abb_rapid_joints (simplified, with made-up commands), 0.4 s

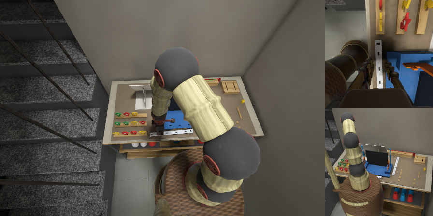R joints -24 15 50 107 -2 8 -62, 382 153 86, 0 0 -100, 100 -5 0, 34. Torso joints 322. Base. Camera 41 185 1035, 48 -7 -88, -14 -99 0
MoveAbsJ [-23.6,14.9,49.6,107.1,-1.7,8.0,-62.0], v10, fine, tool0;
g_MoveTo 34.0;
Set_torso [322.3];
Set_base [0.0,0.0,0.0];

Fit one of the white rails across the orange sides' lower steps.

MoveAbsJ [-23.0,18.0,51.2,105.0,-2.5,5.5,-61.2], v80, fine, tool0;
